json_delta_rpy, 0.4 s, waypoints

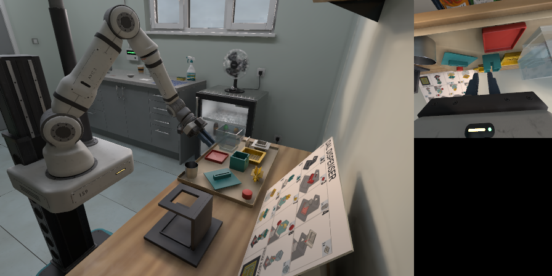R 431 390 925, 81 1 -58, 1 100 3, 20. Base. Camera 791 -349 1322, -42 81 -42, 88 47 4

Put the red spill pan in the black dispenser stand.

{"arm": {"position": {"x": 0.7, "y": 12.7, "z": -58.2}, "rotation": {"roll": -1.7, "pitch": -0.9, "yaw": 1.5}}, "base": {"forward": 0.1, "left": 0.0, "turn_left": 0.0}}
